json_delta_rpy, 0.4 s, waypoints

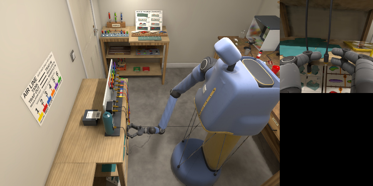R 778 -131 527, 100 0 -1, 0 -100 0, 26, tips 0 -25 158, 15 23 160, -15 24 160. Base. Camera 657 935 2076, -1 -73 -69, -100 1 0

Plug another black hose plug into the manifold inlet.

{"arm": {"position": {"x": -1.5, "y": -0.5, "z": 0.1}, "rotation": {"roll": 0.1, "pitch": 2.6, "yaw": 0.5}, "thumb": {"thumb_x": 0.0, "thumb_y": -0.1, "thumb_z": -0.1}, "index": {"index_x": 0.0, "index_y": 0.1, "index_z": -0.1}, "middle": {"middle_x": 0.0, "middle_y": 0.1, "middle_z": -0.1}}, "base": {"forward": 0.1, "left": 0.0, "turn_left": 0.0}}
